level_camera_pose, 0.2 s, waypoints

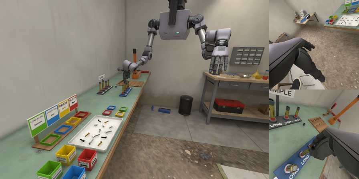R -96 343 1321, 0 100 0, -12 0 99, 11, tips 15 34 124, 22 61 126, 5 58 125, -12 43 55, -28 40 50. L 459 111 740, 0 100 0, 53 0 85, 96, tips 15 12 123, 26 -105 124, 5 -106 125, -16 -106 122, -40 -102 103. Base. Camera 464, 1 31 95, 100 -2 0
R476586580500600500488500599011t500500500i500500500m500500500r500500500l500500500 L615528435500600500553500585096t500500500i500500500m500500500r500500500l500500500 B500500500

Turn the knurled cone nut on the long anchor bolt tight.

R476586580500600500486500599000t501503499i500498500m500498499l500499501
